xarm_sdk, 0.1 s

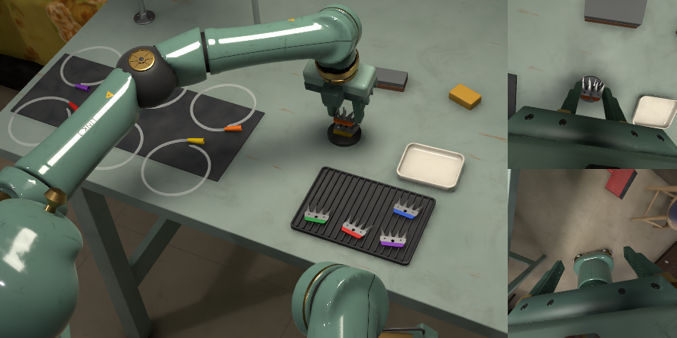R 535 -97 171, 0 0 -100, 0 -100 0, 110. L 721 470 49, 13 15 -98, 76 -65 1, 39. Camera 418 -507 1062, 9 66 -74, 97 -24 -10
right.set_servo_cartesian([535.4, -97.2, 171.0, 180.0, 0.1, 0.0])
right.set_gripper_position(850)
left.set_servo_cartesian([721.5, 469.8, 49.4, 179.6, -11.5, 49.8])
left.set_gripper_position(299)

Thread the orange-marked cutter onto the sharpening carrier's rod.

right.set_servo_cartesian([535.2, -97.3, 171.2, 180.0, 0.0, 0.0])
left.set_servo_cartesian([720.8, 470.0, 28.4, 179.5, -11.5, 49.8])
left.set_gripper_position(252)
